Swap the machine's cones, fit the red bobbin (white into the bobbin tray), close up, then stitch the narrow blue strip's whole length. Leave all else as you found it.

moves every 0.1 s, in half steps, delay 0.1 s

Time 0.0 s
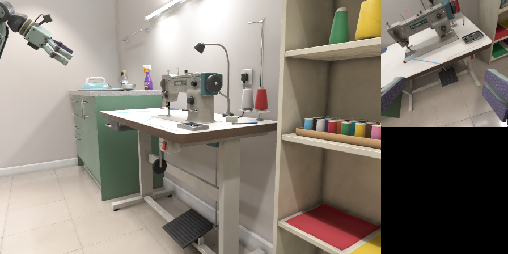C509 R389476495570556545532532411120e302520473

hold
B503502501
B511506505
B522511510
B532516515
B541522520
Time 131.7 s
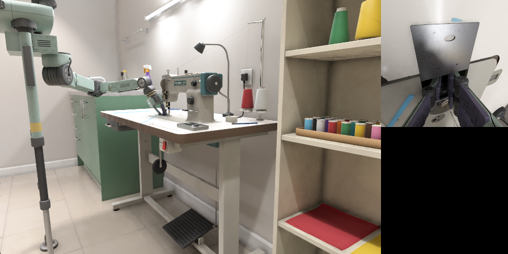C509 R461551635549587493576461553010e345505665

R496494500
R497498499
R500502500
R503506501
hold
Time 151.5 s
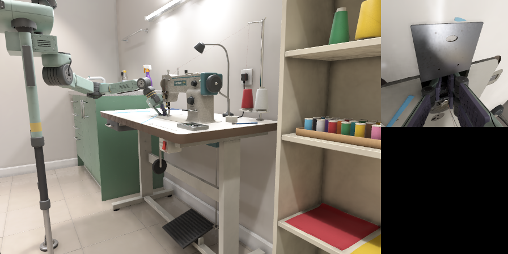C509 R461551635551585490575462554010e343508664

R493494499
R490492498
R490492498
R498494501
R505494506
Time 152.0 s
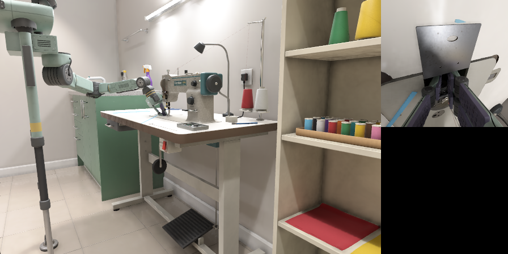C509 R460549635551585490575462554010e342507665

R510498507
R510506502
R508510499
R503510497
R496508495
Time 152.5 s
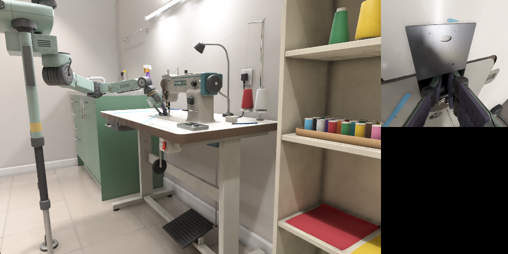C509 R462550635550586490575462554010e344507665

R492506493
R494504496
R497502497
R495498498
R493494499
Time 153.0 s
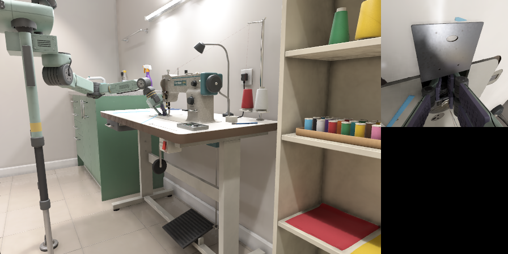C509 R461551634551585490575461554011e343508664

R490492498
R490492498
R499494503
R507494506
R510498507
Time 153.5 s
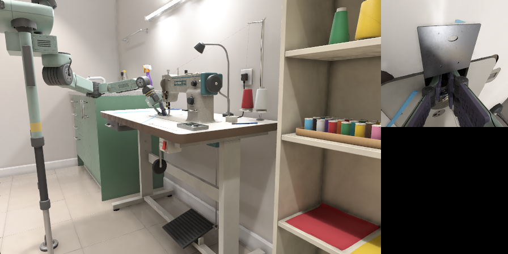C509 R460549635551586490575462554010e342507665

R510506502
R505510498
R502510495
R496508495
R493506494
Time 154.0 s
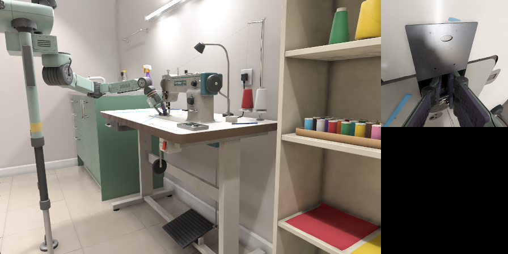C509 R462550635551586490575462554010e344507664

R494504496
hold
R495498498
R493494499
R490492498
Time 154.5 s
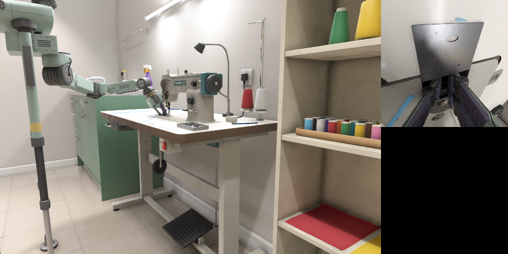C509 R461551635551585490575461554011e343508664

R490492498
R496492502
R507496506
R511500506
R510506502
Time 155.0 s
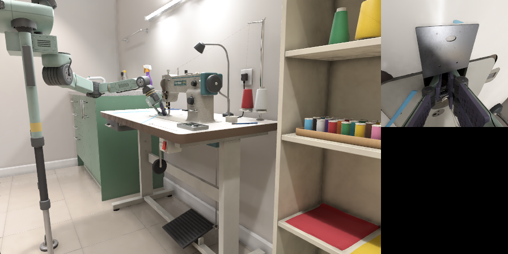C509 R460549635551586490575462554010e343507665

R506508499
R503510497
R496508495
R493506494
R494504496
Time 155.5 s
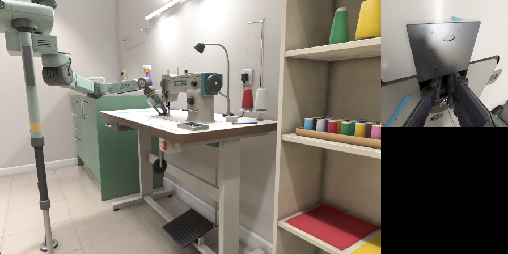C509 R462551635551586490575462554010e344508664

hold
R495498498
R493494499
R490492498
R490492498
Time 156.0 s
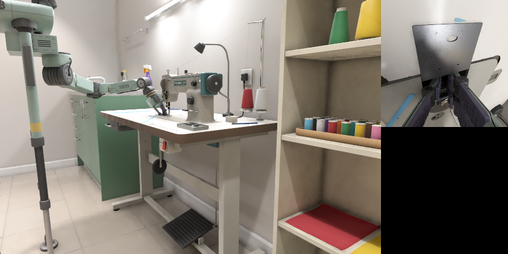C509 R461550635551585490575461554010e343508665

R496496500
R501498502
hold
hold
hold
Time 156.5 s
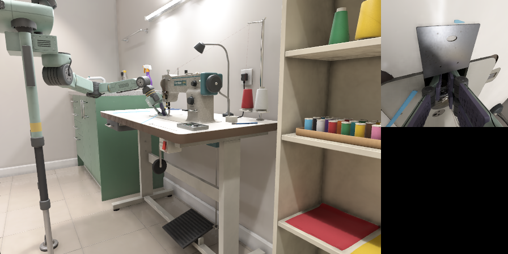C509 R460549635551586490575462554010e342507665

R503498503496500506500
R509498505493500510500
R511504504
R509510500
R505510498
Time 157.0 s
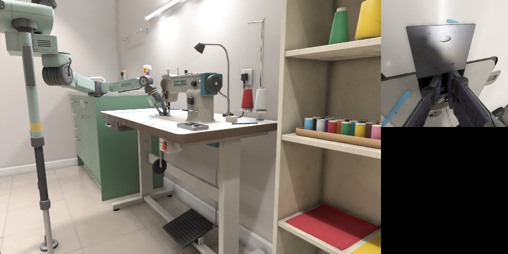C509 R462549635547587487577467555010e345506665

R500508496
R493506494
R490504493
R493504494
hold
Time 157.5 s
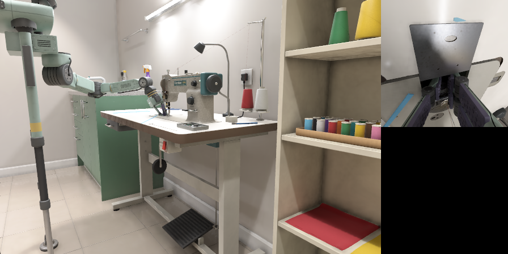C509 R461551635548587488576466555011e345507664

R494500496
R492496497499502503500
R490492498
R489492496
R494498496
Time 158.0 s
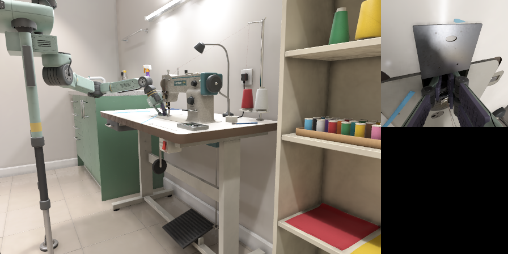C509 R460550635547587488576467555011e345507665

R502504499
R507506501
R511504504
R509502505
R505500502
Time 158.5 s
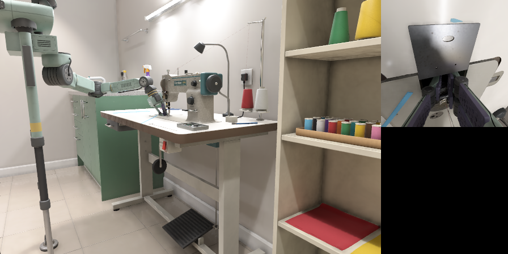C509 R462550635547588487577467555010e345506664

R502504499
R499506498
R496506495
R492504493
R493504494
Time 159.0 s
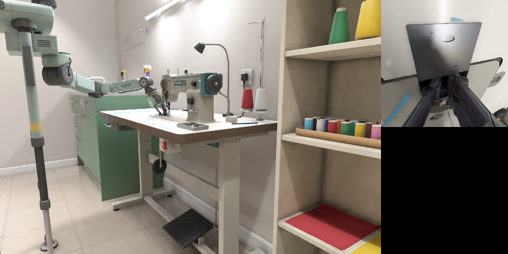C509 R461551635547587487577467555010e346507664

hold
R494500496
R492496497
R489492496
R489492496
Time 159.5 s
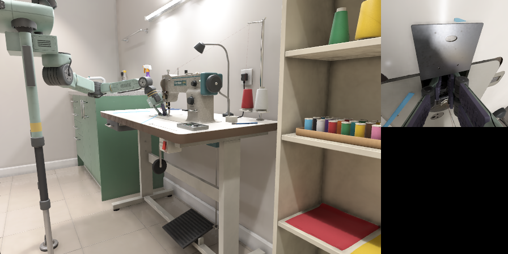C509 R461550635547587488576467555011e345507664

R494498496
R502506499
R508504503
R511502504
R509502505
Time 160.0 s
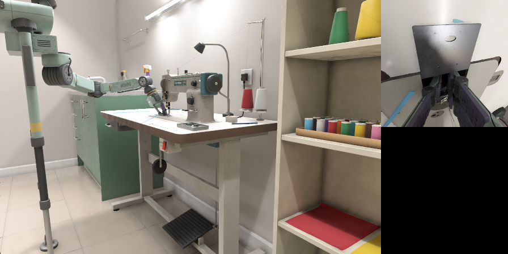C509 R461550635547587487577467555010e345506665

R505502502
R502504499
R498506496
R496506495
R493504494
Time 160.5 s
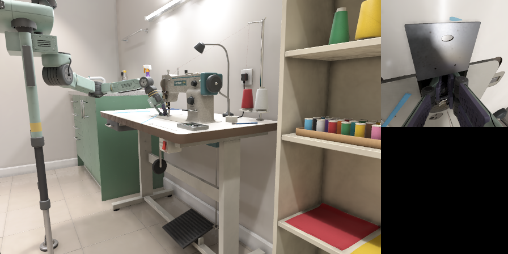C509 R462551635547588487577467555010e346507664

R493504494
hold
R494500496
R492496497
R489492496
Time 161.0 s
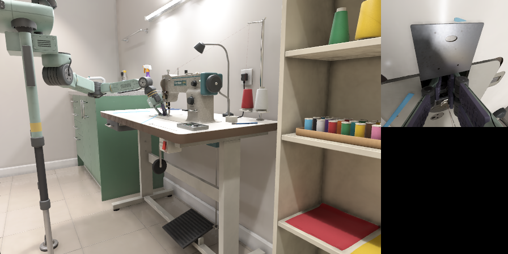C509 R461551635547587488576466555011e345507664

R489492496
R495500498
R504506498
R508506503
R509502505
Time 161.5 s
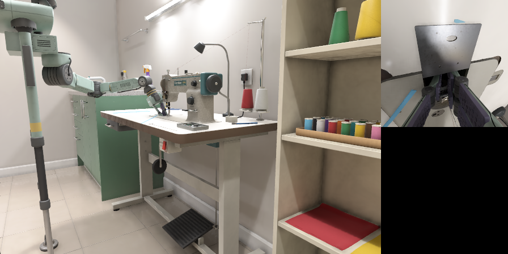C509 R460550635547587487577467555010e344506665

R503496503503500497500
R496492502507500490500
R493494499
R495500498501500497500
R497502497
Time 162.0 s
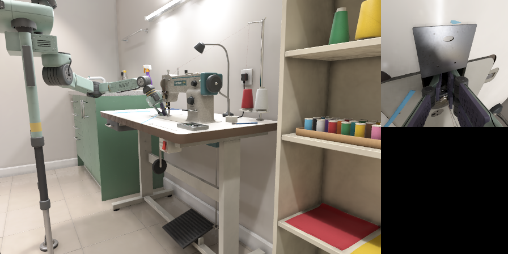C509 R460549635550586490575462554010e343507665

hold
hold
hold
R505500502498500505500
R509500505493500510500
R510504502
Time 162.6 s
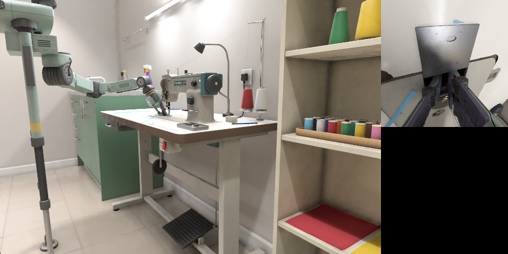C509 R460549635549586489576464554010e343507665

R509510500
R504510498
R499508498
R496506495
R492504493
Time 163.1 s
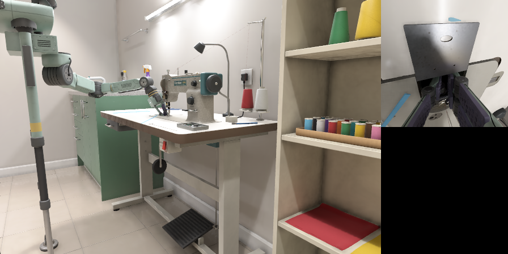C509 R462551635547587487577467555010e346507664

hold
hold
R494500496
R492496497
R489492496
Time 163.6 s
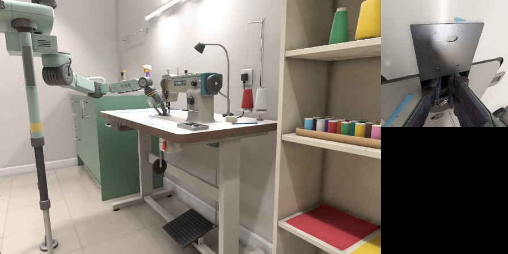C509 R461551635548587487576466555011e345507664

R489492496
R494498496
R504506498
R508506503
R509502505
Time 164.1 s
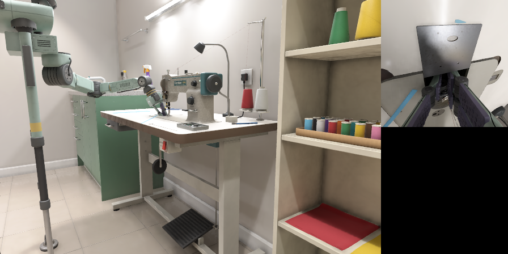C509 R460549635548587487576466555010e344507665

R509500505
R507502501
R504506498
R499506498
R494506496
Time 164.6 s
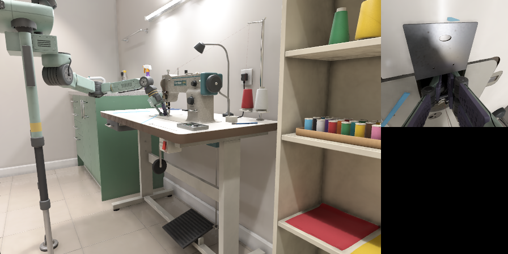C509 R462550635547587487577467555010e346507664

R490504493
hold
hold
R494500496
R492496497
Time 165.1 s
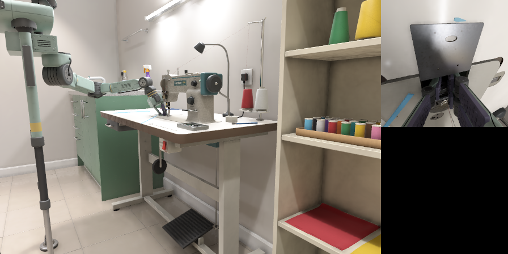C509 R461551635548587487576466555011e345507664

R489492496
R489492496
R497500497
R504506498
R508506503
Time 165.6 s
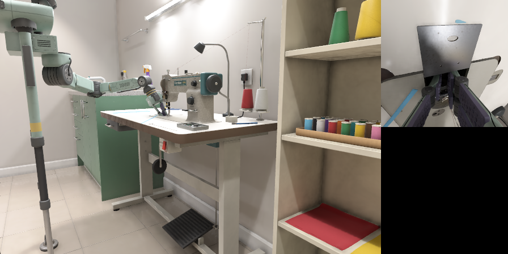C509 R460549635548587487576466555010e344507665

R509502505
R508502503
R507502501
R504504500
R499506498
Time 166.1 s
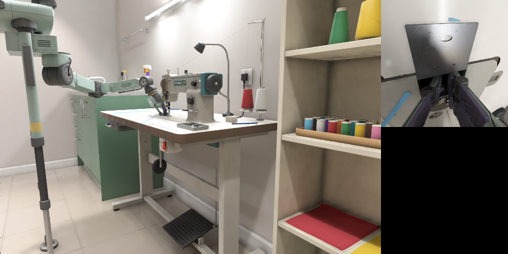C509 R462550635547587487577467555010e346507664

R493506494
R490504493
R493504494
hold
R494500496
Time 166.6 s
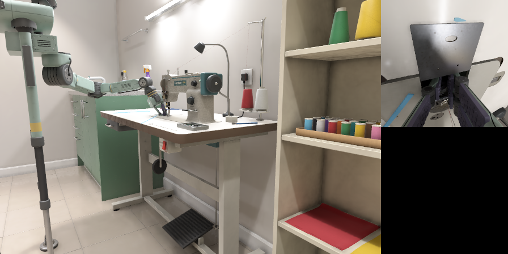C509 R461551635548587487576466555011e345507664

R492496497
R489492496
R489492496
R497500497
R504506498
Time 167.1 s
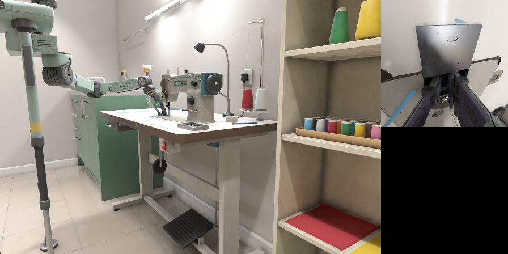C509 R460549634548587488576466555010e344507665

R508506503
R511502504
R509502505
R505502502
R502504499
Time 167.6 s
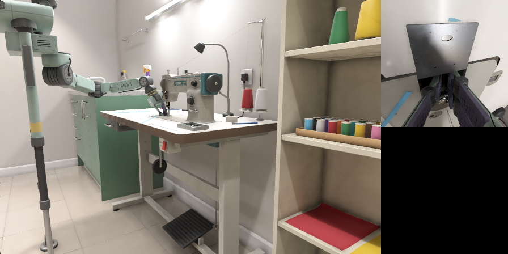C509 R462550635547587487577467555010e346507664

R501506497
R496506495
R490504493
hold
hold
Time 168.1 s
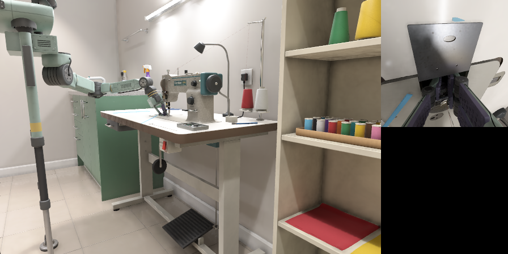C509 R461551635547587487576466555011e345507664

R494500496
R494496496
R490492498
R489492496
R494498496
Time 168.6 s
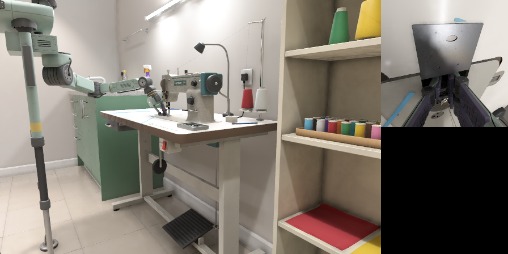C509 R461550635548587488576466555011e344507665

R502506499
R508506503
R509502505
R503496503503500497500
R496490502507500492500
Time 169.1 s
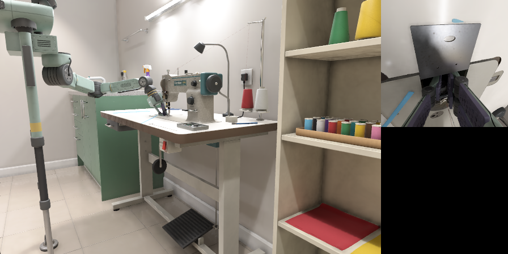C509 R461550635547587487577467555010e345507664

R493494499504500494500
R495500498501500497500
hold
hold
hold
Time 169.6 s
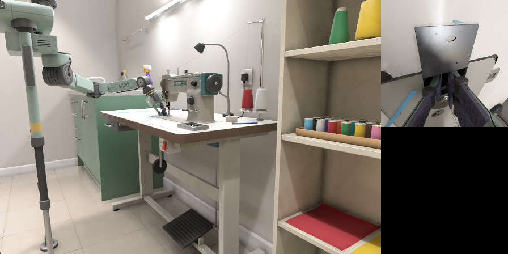C509 R460549635550586490575462554010e343507665

R503500503497500503500
R506500504495500509500
R510504502494500507500
R509508500
R505510498
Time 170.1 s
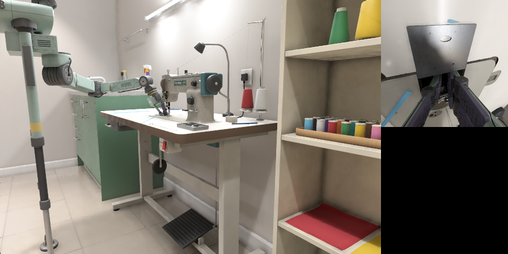C509 R462549635547587487577467555010e345506665

R501508497
R494506496
R490504493
R492504493
R496504495
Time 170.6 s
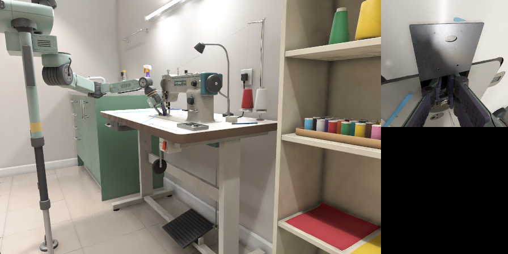C509 R461551635548587487576466555011e345507664

R494500496501502502500
R492496497
R490492498
R489492496
R496498495
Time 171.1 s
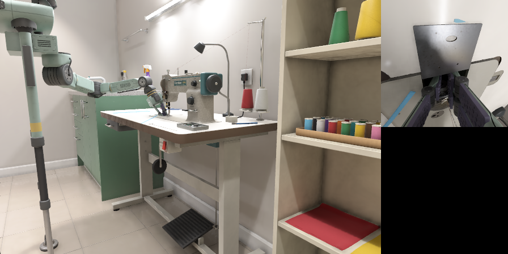C509 R460550635548587488576466555010e344507665

R504506498
R508506503
R509502505
R508500503
R507502501
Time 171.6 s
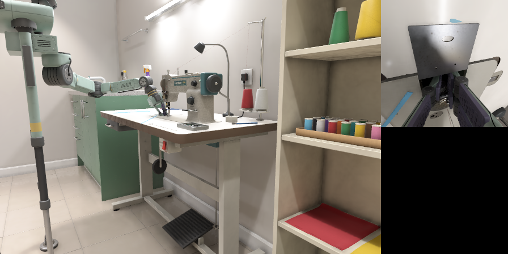C509 R461550635547587487577467555010e345507664

R502506499
R499506498
R496506495
R492504493
hold
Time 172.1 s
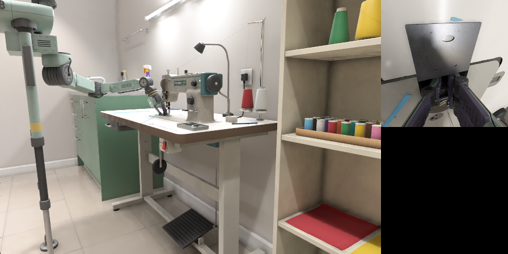C509 R462551635547587487577467555010e346507664

R496502495
R494500496
R492496497
R490492498
R489492496
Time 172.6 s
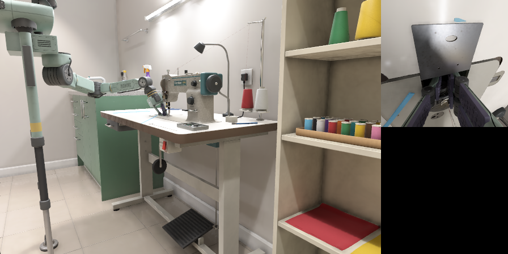C509 R461550635548587488576466555011e345507664

R497498497
R504506498
R507506501
R509502505
R509500505
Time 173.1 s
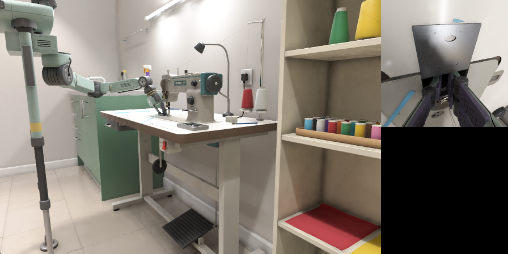C509 R461550635547587487577467555010e345507664

R507502501
R502506499
R499506498
R496504495
R492504493
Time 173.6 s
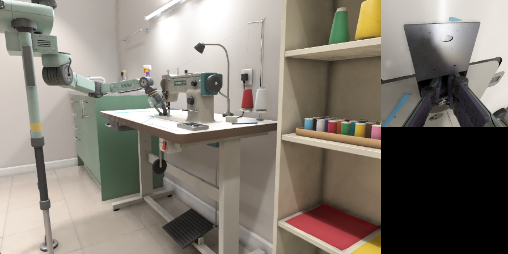C509 R462551635547587487577467555010e346507664

R493504494
hold
R494500496
R492496497
R490492498
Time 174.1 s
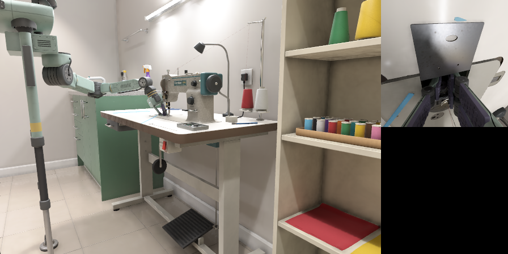C509 R461551634548587488576466555011e345507664

R489492496
R497500497
R504506498
R508506503
R509502505
